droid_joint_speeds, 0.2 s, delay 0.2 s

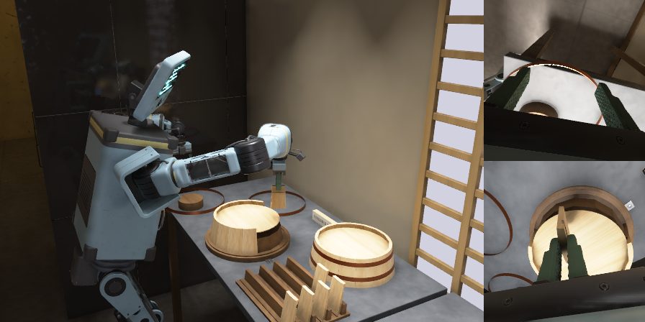R joints 127 39 -109 91 108 -78 78, 530 -201 243, 7 11 -99, -48 -87 -13, 10. L joints 104 88 -95 108 -91 84 -68, 372 500 131, 0 -2 -100, 100 2 0, 88. Torso joints 484. Base. Camera -301 -1572 884, 42 85 -32, 89 -45 -1

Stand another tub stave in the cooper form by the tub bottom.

[-0.20, -0.66, -0.11, -0.47, -0.05, 0.17, 1.34, 1.00, -0.01, -0.01, -0.01, 0.00, -0.01, 0.00, 0.02, 0.20, 0.003, 0.000, 0.000, 0.00]
